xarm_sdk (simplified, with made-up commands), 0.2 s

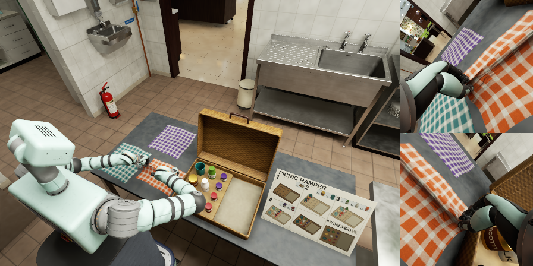R 455 -104 852, -1 0 -100, 100 0 -1, 0, tips 11 31 104, 17 40 105, 5 41 104. L 455 116 854, 0 0 -100, -100 -1 0, 0, tips 14 -37 102, 16 -48 105, 3 -44 104. Base. Camera -100 -620 1944, 62 36 -70, 46 -89 -5
right.set_servo_cartesian([454.9, -104.3, 851.9, -179.5, 0.2, 89.8])
right.set_gripper_position(0)
right.move_thumb(11.2, 30.8, 104.5)
right.move_index(17.2, 40.3, 104.8)
right.move_middle(4.7, 40.9, 104.4)
left.set_servo_cartesian([455.4, 115.9, 853.6, 180.0, 0.1, -89.5])
left.set_gripper_position(0)
left.move_thumb(13.8, -37.3, 102.3)
left.move_index(16.5, -48.5, 105.2)
left.move_middle(3.4, -44.2, 104.1)
base.move(0.0, 0.0, 0.0)

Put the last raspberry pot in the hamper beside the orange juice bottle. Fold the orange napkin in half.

right.set_servo_cartesian([456.4, -104.3, 857.5, -179.4, 0.2, 89.8])
right.move_thumb(15.0, 52.7, 95.2)
right.move_index(16.2, 28.4, 99.4)
right.move_middle(4.4, 35.3, 101.4)
left.set_servo_cartesian([457.1, 116.8, 859.3, 180.0, 0.1, -89.5])
left.move_thumb(15.3, -49.9, 96.9)
left.move_index(16.4, -35.2, 99.8)
left.move_middle(3.7, -40.1, 102.0)
base.move(0.0, 0.1, 0.0)
